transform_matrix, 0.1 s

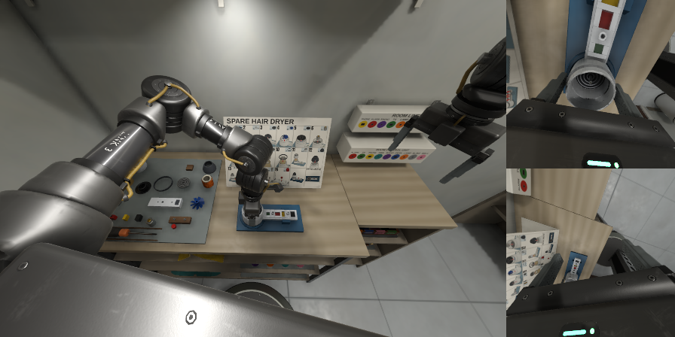R 485 -311 341, 0 0 -100, -73 -69 0, 110. L 411 80 55, 0 0 -100, -98 -18 0, 83. Base. Camera 126 16 640, 64 14 -76, 21 -98 0
right matrix: 0.688 -0.726 0.004 0.485 -0.726 -0.688 -0.003 -0.311 0.005 -0.001 -1.000 0.341; gripper: 0.110
left matrix: 0.179 -0.984 0.000 0.411 -0.984 -0.179 -0.003 0.080 0.003 0.000 -1.000 0.055; gripper: 0.083
base: 0.000 0.000 0.000

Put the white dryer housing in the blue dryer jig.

left matrix: 0.179 -0.984 0.001 0.411 -0.984 -0.179 -0.002 0.080 0.003 0.000 -1.000 0.055; gripper: 0.095
